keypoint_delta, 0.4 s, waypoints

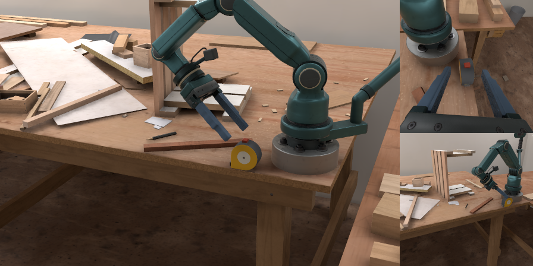R 67 465 1135, 62 65 -44, -58 0 -82, 60. Camera 548, -1 38 92, 100 2 0

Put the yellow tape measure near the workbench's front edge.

R532554476500500502501500501
